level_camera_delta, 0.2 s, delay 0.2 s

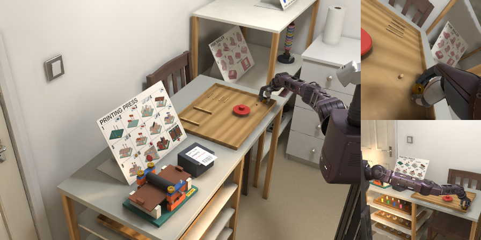R 460 1135 1918, 0 100 0, -46 0 89, 24, tips 12 20 105, 20 56 106, 6 58 105, -8 34 55, -18 33 50. Base. Camera 1153, 0 55 84, 100 0 0

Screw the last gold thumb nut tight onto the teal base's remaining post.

R500500500500500500482t501511498i499492498m499495498r500500497l501500497 B500500500
